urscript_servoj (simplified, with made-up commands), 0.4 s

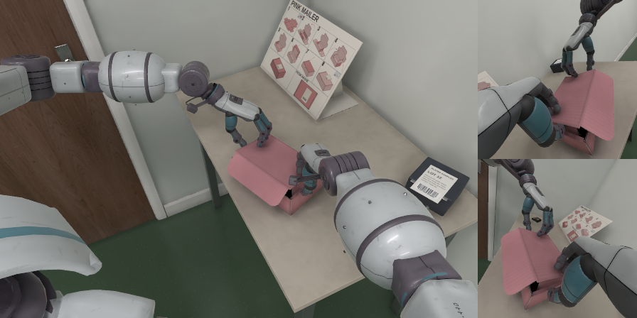R joints 84 52 -89 104 68 -29 15, 686 -98 106, 2 22 -98, 72 68 16, 46, tips 22 25 153, 30 91 154, 5 92 154. L joints 71 50 -70 99 80 -40 -9, 701 116 106, -1 -21 -98, -64 76 -16, 30, tips 21 -36 150, 30 -86 153, 6 -88 153. Torso joints 516. Base. Camera 150 -449 864, 45 52 -72, 70 -72 -7
right: servoj([1.4648, 0.9102, -1.5584, 1.8211, 1.1875, -0.5098, 0.2679])
right: rq_move(157)
right: set_thumb([0.022, 0.025, 0.153])
right: set_index([0.030, 0.091, 0.154])
right: set_middle([0.005, 0.092, 0.154])
left: servoj([1.2426, 0.8726, -1.2235, 1.7326, 1.3994, -0.6921, -0.1503])
left: rq_move(190)
left: set_thumb([0.021, -0.036, 0.150])
left: set_index([0.030, -0.086, 0.153])
left: set_middle([0.006, -0.088, 0.153])
set_torso([0.516])
set_base([0.000, 0.000, 0.0000])

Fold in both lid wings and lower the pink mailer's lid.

right: servoj([1.4662, 0.9088, -1.5582, 1.8209, 1.1899, -0.5156, 0.2677])
right: rq_move(159)
right: set_thumb([0.021, 0.024, 0.153])
right: set_index([0.030, 0.090, 0.155])
right: set_middle([0.006, 0.091, 0.154])
left: servoj([1.2445, 0.8719, -1.2233, 1.7336, 1.3957, -0.6934, -0.1463])
left: rq_move(197)
left: set_thumb([0.023, -0.039, 0.150])
left: set_middle([0.006, -0.087, 0.153])
